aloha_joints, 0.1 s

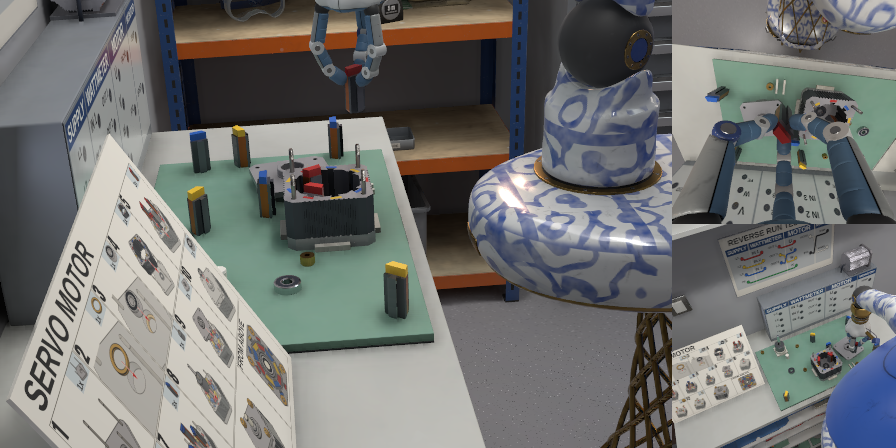R joints -30 -5 -46 124 -4 59 -80, 359 -99 188, 0 -1 -100, 41 91 0, 16, tips 0 -17 146, 13 8 146, -15 8 146. Torso joints 536. Base. Camera 451 1180 583, -4 -90 -43, -100 7 -5
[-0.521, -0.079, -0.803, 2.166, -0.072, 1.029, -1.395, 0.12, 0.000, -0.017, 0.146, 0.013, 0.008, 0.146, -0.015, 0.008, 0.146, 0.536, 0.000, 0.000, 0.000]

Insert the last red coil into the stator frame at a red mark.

[-0.604, -0.087, -0.733, 2.180, -0.065, 1.029, -1.646, 0.01, 0.000, 0.000, 0.138, -0.009, -0.005, 0.132, 0.007, -0.004, 0.132, 0.536, 0.000, 0.000, 0.000]
